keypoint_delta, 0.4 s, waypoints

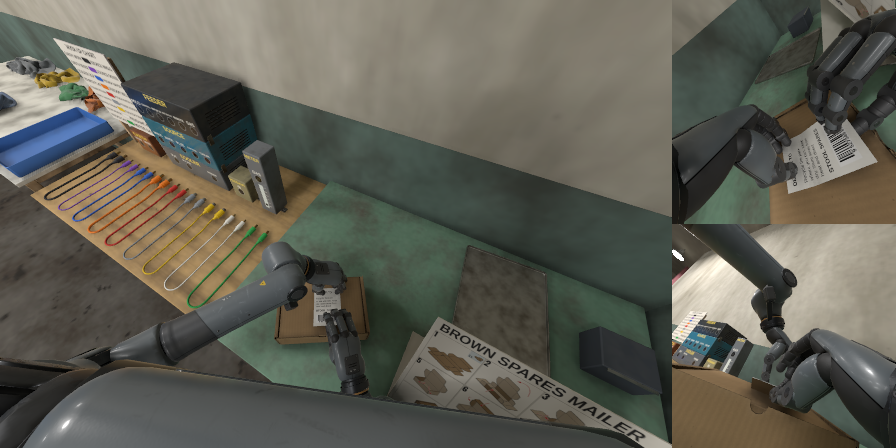R -16 657 179, -34 43 84, 4 -88 47, 23, tips 18 25 124, 25 65 124, 6 65 124, -14 66 121. L -19 675 272, -1 100 1, -97 -1 -25, 24, tips 17 -27 124, 25 -68 125, 6 -67 124, -14 -67 121. Base. Camera 1551, 0 80 60, 100 0 0

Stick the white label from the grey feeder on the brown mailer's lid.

R501500494501497502500505498t501501500i501500501m500500500r500499500 L498504500503500502495501500t500501501i500502500m500500501r500500500 B500500500
